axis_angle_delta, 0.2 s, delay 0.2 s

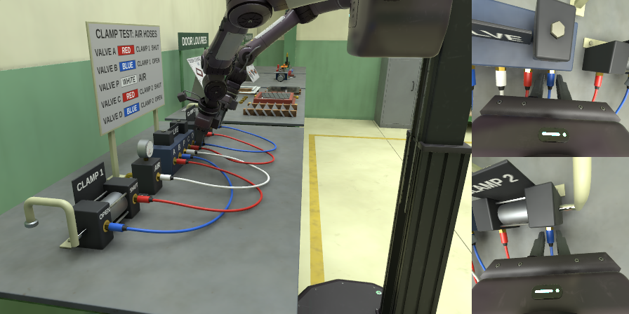R 572 -328 45, 32 25 -91, 0 -96 -26, 22. L 571 -82 46, 32 -23 -92, 0 -97 25, 23. Base. Camera 241 1004 382, 18 -93 -32, -98 -19 0

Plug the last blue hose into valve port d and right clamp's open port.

right position: -2.8 -0.5 4.0; rotation: -0.03 1.00 -0.02 0.7; gripper: 3.7
left position: -2.8 0.4 4.1; rotation: 0.32 0.95 -0.01 0.5; gripper: 3.8
